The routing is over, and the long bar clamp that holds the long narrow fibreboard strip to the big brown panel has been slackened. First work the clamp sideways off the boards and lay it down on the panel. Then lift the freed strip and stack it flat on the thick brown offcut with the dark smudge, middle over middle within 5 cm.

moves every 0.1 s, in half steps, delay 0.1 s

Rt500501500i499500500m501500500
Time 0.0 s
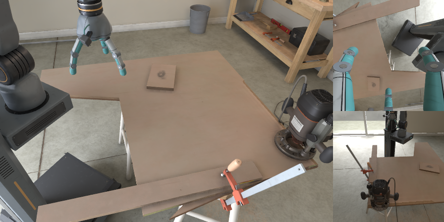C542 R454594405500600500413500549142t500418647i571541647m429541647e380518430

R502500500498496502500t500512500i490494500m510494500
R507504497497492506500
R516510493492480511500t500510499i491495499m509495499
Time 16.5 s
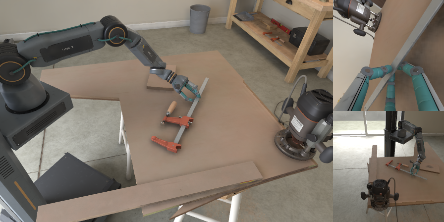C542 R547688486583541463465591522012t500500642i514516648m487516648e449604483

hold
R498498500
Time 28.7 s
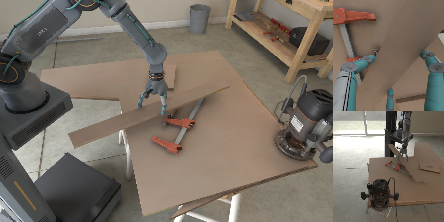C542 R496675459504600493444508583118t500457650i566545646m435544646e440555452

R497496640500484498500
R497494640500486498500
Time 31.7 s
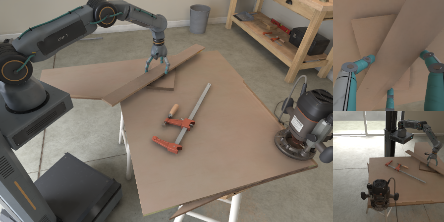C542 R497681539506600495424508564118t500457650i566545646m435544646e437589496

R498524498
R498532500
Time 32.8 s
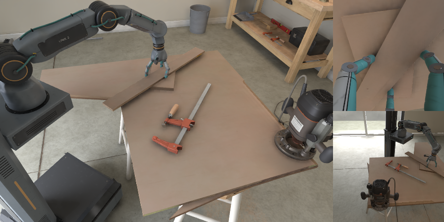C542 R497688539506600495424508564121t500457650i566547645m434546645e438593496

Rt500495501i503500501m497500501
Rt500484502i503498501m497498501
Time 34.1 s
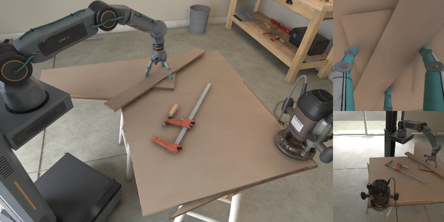C542 R497687539506600495424508564142t500418647i572538647m428538647e437592496

R481450503i499502500m501502500
R474432495
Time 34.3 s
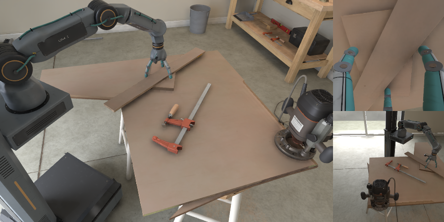C542 R496685540506600495424508564142t500418647i571539647m428538647e436589497

R464414485m500502500
R452404473
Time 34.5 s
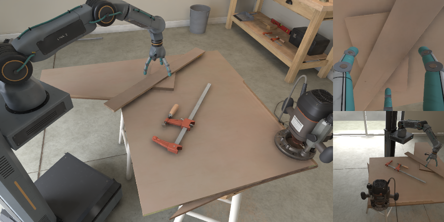C542 R493678539507600495424508564142t500418647i571540647m429540647e434582496

R444398463
R437394454
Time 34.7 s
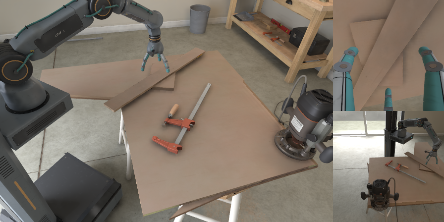C542 R490672537507600495424508564142t500418647i571540647m428541647e431573493

R436398452
R440406452
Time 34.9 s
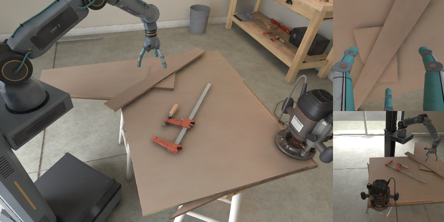C542 R484662533507600496424508564142t500418647i571540647m429541647e427563490

R450424460
R463442469
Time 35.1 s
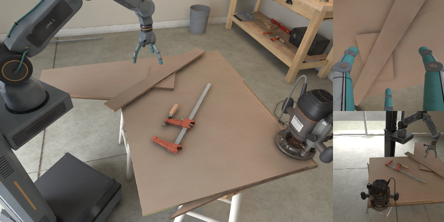C542 R480656530507600496424508564142t500418647i571540647m429541647e422555487

R477464480
R488480490
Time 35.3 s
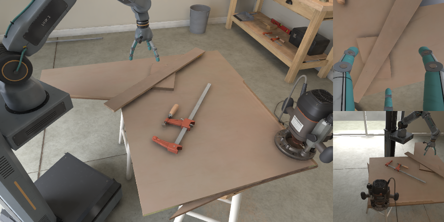C542 R477652528507600495424508564142t500418647i571540647m429541647e420551485

hold
hold
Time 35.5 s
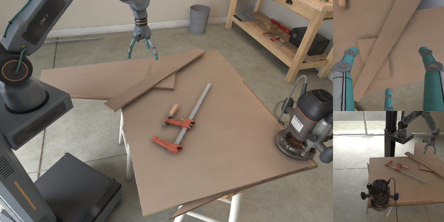C542 R476651527507600495424508564142t500418647i571540647m429541647e420551485

hold
hold
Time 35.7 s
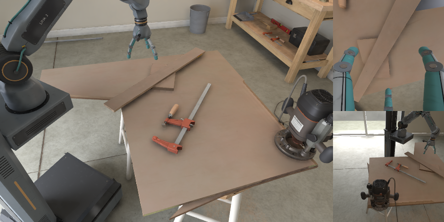C542 R476650527506600495424508564142t500418647i571540647m429541647e420551485

hold
hold
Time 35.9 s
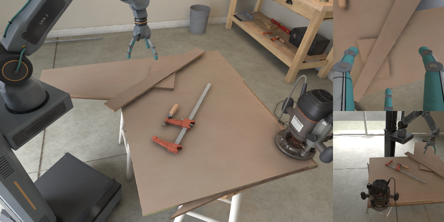C542 R476650527506600495424508564142t500418647i571540647m429541647e420551485

hold
hold
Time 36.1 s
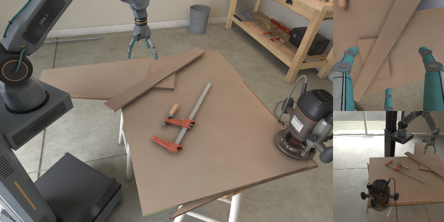C542 R476650527506600495424508564142t500418647i571540647m429541647e420551485

hold
hold
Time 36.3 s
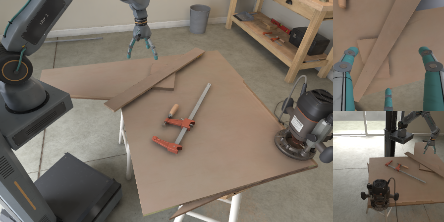C542 R476650527506600495424508564142t500418647i571540647m429541647e420551485

done
